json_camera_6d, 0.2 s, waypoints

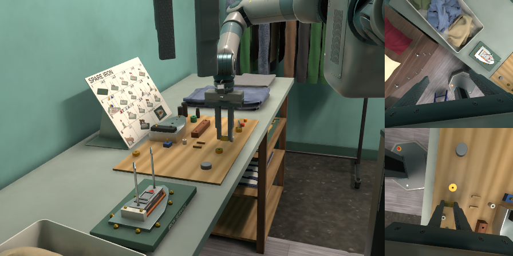R 115 29 1364, 4 94 35, -94 -9 34, 29. L -10 -97 527, 4 93 35, -41 -31 86, 128. Base. Camera 565, -4 -93 -35
{"right": {"position": [0.115, 0.029, 1.364], "rotation": [-0.346, 0.344, -0.873, -0.937, -0.086, 0.338], "gripper": 0.029}, "left": {"position": [-0.010, -0.097, 0.527], "rotation": [-0.910, 0.184, -0.372, -0.413, -0.307, 0.858], "gripper": 0.128}, "base": [0.000, 0.000, 0.000]}

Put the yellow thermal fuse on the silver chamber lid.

{"right": {"position": [0.093, 0.012, 1.322], "rotation": [-0.346, 0.344, -0.873, -0.937, -0.085, 0.338], "gripper": 0.020}, "left": {"position": [-0.010, -0.097, 0.527], "rotation": [-0.910, 0.184, -0.372, -0.413, -0.307, 0.857], "gripper": 0.128}, "base": [0.000, 0.000, 0.000]}
